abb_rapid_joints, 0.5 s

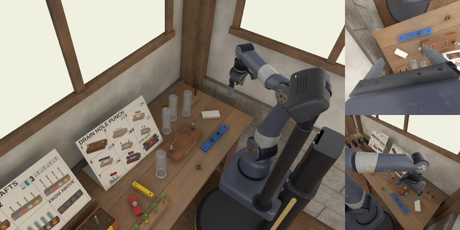R joints 34 -1 92 0 89 -34, 308 -165 332, 0 0 -100, 0 100 0, 110. Torso joints 475. Base. Camera -73 888 1267, 41 -55 -73, -79 -61 2
MoveAbsJ [33.6,-1.1,92.5,-0.1,88.6,-33.6], vmax, fine, tool0;
g_MoveTo 110.0;
Set_torso [475.2];
Set_base [0.0,0.0,0.0];

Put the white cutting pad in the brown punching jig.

MoveAbsJ [33.1,1.4,91.7,0.0,86.8,-39.6], vmax, fine, tool0;
g_MoveTo 72.0;
Set_base [-0.1,0.0,0.0];
